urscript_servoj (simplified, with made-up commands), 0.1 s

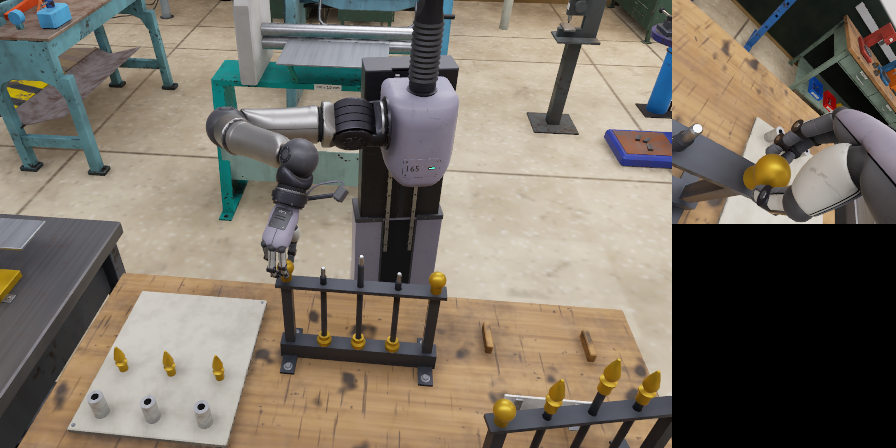R joints 147 87 49 125 68 86 -116, 437 -316 233, -2 0 -100, 89 -46 -2, 24, tips 11 19 104, 21 54 106, 6 57 105, -8 34 51. Torso joints 828. Base. Camera 1177 -276 906, -79 6 -61, 7 100 0
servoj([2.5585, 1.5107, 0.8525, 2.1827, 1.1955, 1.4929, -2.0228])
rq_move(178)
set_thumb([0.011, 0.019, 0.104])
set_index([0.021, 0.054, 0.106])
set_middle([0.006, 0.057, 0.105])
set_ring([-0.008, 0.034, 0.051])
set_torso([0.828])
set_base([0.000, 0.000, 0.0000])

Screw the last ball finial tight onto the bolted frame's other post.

servoj([2.4776, 1.2250, 0.8316, 2.0938, 1.2607, 1.7594, -1.2884])
rq_move(225)
set_thumb([0.015, 0.036, 0.100])
set_index([0.019, 0.045, 0.103])
set_middle([0.005, 0.048, 0.102])
set_ring([-0.008, 0.034, 0.049])
set_base([0.000, 0.000, -0.0001])
